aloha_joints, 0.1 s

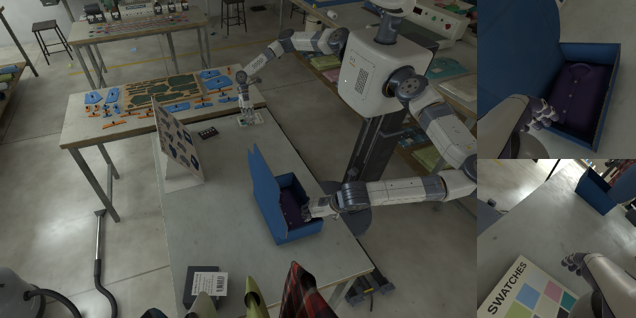R joints 47 69 -75 75 124 -62 -101, 448 -419 819, 0 0 -100, 6 100 0, 96, tips 15 -28 114, 21 119 116, 4 120 117, -12 120 114, -28 116 94. L joints 43 80 -57 101 101 -57 -25, 451 383 942, -24 -2 -97, -74 66 17, 77, tips 15 -1 125, 21 -93 125, 4 -93 125, -12 -94 122, -28 -95 107. Torso joints 761. Base. Camera 877 836 1799, -19 -68 -71, -95 30 -4
[0.757, 1.392, -0.995, 1.768, 1.759, -1.001, -0.440, 0.81, 0.015, -0.001, 0.125, 0.021, -0.093, 0.125, 0.004, -0.093, 0.125, -0.012, -0.094, 0.122, -0.028, -0.095, 0.107, 0.814, 1.201, -1.304, 1.309, 2.161, -1.081, -1.766, 1.00, 0.015, -0.028, 0.114, 0.021, 0.119, 0.116, 0.004, 0.120, 0.117, -0.012, 0.120, 0.114, -0.028, 0.116, 0.094, 0.761, 0.000, 0.000, 0.000]

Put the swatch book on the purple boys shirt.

[0.757, 1.392, -0.995, 1.768, 1.759, -1.001, -0.440, 0.81, 0.015, 0.000, 0.125, 0.021, -0.093, 0.125, 0.004, -0.093, 0.125, -0.012, -0.094, 0.122, -0.028, -0.096, 0.107, 0.785, 1.169, -1.302, 1.265, 2.167, -1.064, -1.797, 1.00, 0.015, -0.025, 0.116, 0.021, 0.115, 0.119, 0.004, 0.116, 0.120, -0.012, 0.116, 0.116, -0.028, 0.113, 0.096, 0.761, 0.000, 0.000, 0.000]
